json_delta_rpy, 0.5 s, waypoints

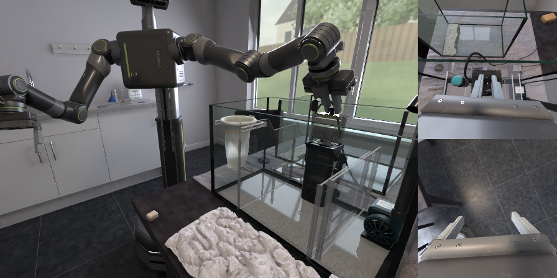R 631 -237 964, 33 14 -93, 44 -90 2, 110. L 484 724 1072, -40 43 -81, 75 66 -3, 17. Camera 1115 453 1177, -94 -15 -31, -15 99 -3

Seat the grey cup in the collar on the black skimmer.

{"right": {"position": {"x": 0.1, "y": 0.0, "z": -0.2}, "rotation": {"roll": 0.1, "pitch": 0.0, "yaw": 0.0}}, "left": {"position": {"x": 0.6, "y": -7.5, "z": -8.2}, "rotation": {"roll": 2.5, "pitch": 0.2, "yaw": 0.0}, "grip": 0.00}}
